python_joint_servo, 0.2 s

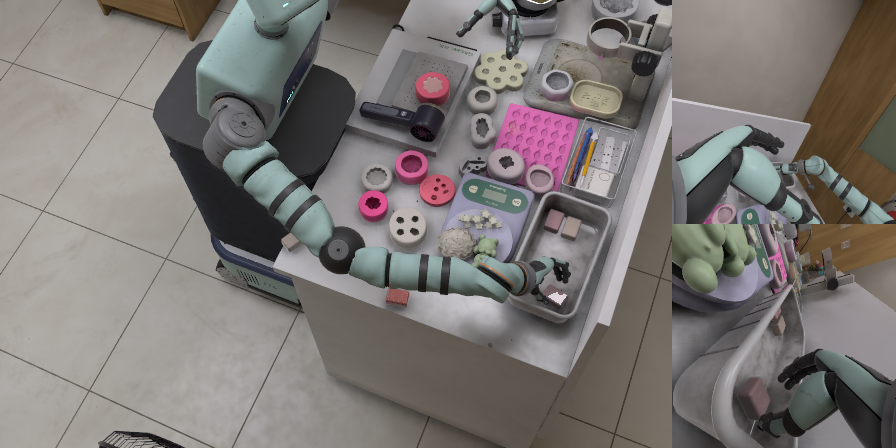R joints 78 41 -45 46 -98 54 85, 774 -201 53, 51 -4 -86, 25 96 10, 43, tips 13 11 105, 18 67 105, 4 67 105. L joints 81 73 -29 117 109 -53 101, 515 71 395, -12 -92 -37, -99 13 2, 81, tips 13 10 103, 18 -89 104, 3 -89 105. Torso joints 139. Camera 769 -886 1547, -27 39 -88, 91 41 -10
right.servo_j([1.363, 0.710, -0.779, 0.803, -1.714, 0.939, 1.479])
right.gripper.move(0.043)
right.move_thumb(0.013, 0.011, 0.105)
right.move_index(0.018, 0.067, 0.105)
right.move_middle(0.004, 0.067, 0.105)
left.servo_j([1.416, 1.278, -0.514, 2.038, 1.911, -0.919, 1.755])
left.gripper.move(0.081)
left.move_thumb(0.013, 0.010, 0.103)
left.move_index(0.018, -0.089, 0.104)
left.move_middle(0.003, -0.089, 0.105)
torso.move(0.139)

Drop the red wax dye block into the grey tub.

right.servo_j([1.345, 0.846, -0.794, 1.037, -1.755, 0.971, 1.636])
right.gripper.move(0.053)
right.move_thumb(0.013, 0.005, 0.105)
right.move_index(0.018, 0.074, 0.105)
right.move_middle(0.004, 0.074, 0.105)
left.servo_j([1.417, 1.278, -0.514, 2.039, 1.910, -0.919, 1.757])
